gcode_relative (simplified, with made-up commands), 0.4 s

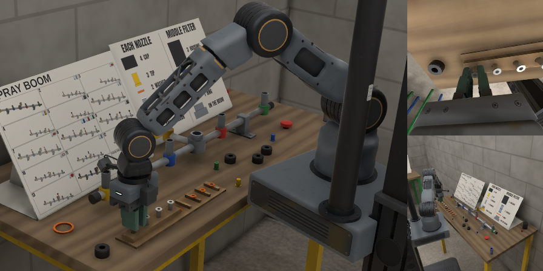R 223 489 47, 0 -1 -100, 25 -97 1, 14. Base. Camera -771 1222 798, 67 -62 -41, -66 -75 5

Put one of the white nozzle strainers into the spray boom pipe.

G91 G1 X24.6 Y-3.4 Z52.9 A0.0 B0.0 C-0.2 S9.9
